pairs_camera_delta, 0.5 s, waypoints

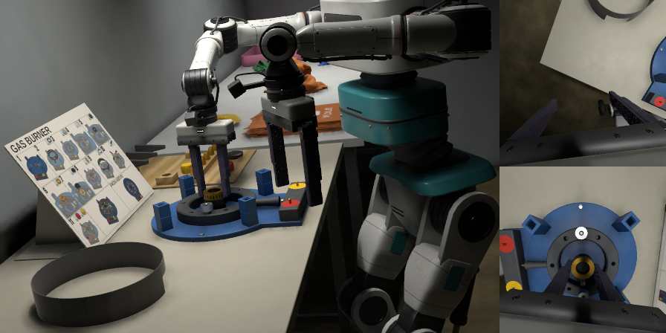R -83 57 1747, 13 95 27, -92 1 39, 52. L 85 39 1311, 14 95 28, -36 -21 91, 128. Base. Camera 587, -14 -95 -28

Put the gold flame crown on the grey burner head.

R: position x=+0 y=+1 z=+0 rotation rx=+0.2 ry=+0.1 rz=-0.4 grip=+11 | L: position x=+0 y=+0 z=+0 | base forward=+0 left=+0 turn_left=+0.0
